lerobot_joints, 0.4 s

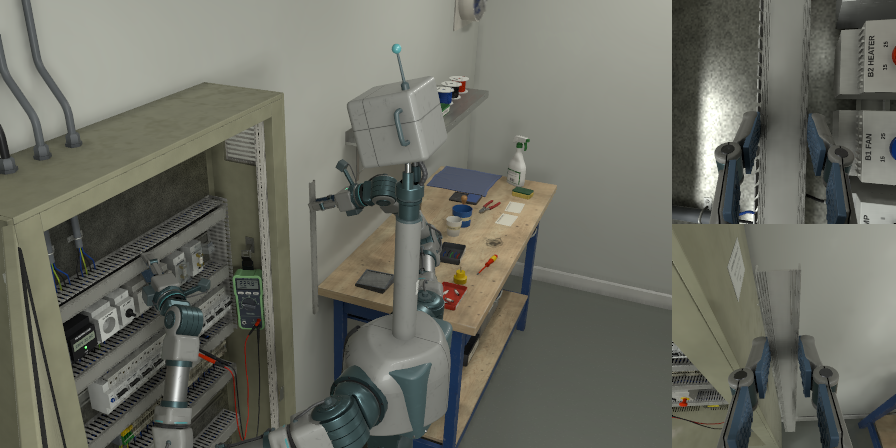R joints 92 71 -26 130 76 -100 47, 392 -346 633, 93 0 -37, 0 -100 0, 23. L joints 64 35 -26 117 -143 54 -66, 580 139 629, 86 -48 16, 19 1 -98, 39. Torso joints 521. Base. Camera -484 1200 1427, 42 -80 -43, -89 -47 -1
{"right_j1.pos": 91.9, "right_j2.pos": 70.9, "right_j3.pos": -26.2, "right_j4.pos": 130.1, "right_j5.pos": 75.6, "right_j6.pos": -100.2, "right_j7.pos": 46.9, "right_grip.pos": 24, "left_j1.pos": 63.9, "left_j2.pos": 34.7, "left_j3.pos": -25.7, "left_j4.pos": 117.0, "left_j5.pos": -143.0, "left_j6.pos": 53.6, "left_j7.pos": -66.0, "left_grip.pos": 41, "t1.pos": 520.6, "forward.pos": 0.0, "left.pos": 0.0, "turn_left.pos": 0.0}

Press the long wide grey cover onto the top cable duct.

{"right_j1.pos": 92.5, "right_j2.pos": 70.0, "right_j3.pos": -26.6, "right_j4.pos": 130.2, "right_j5.pos": 75.3, "right_j6.pos": -101.0, "right_j7.pos": 47.3, "right_grip.pos": 0, "left_j1.pos": 63.8, "left_j2.pos": 36.3, "left_j3.pos": -24.9, "left_j4.pos": 116.4, "left_j5.pos": -140.8, "left_j6.pos": 52.5, "left_j7.pos": -67.0, "left_grip.pos": 31, "t1.pos": 520.7, "forward.pos": 0.0, "left.pos": -0.4, "turn_left.pos": 0.0}
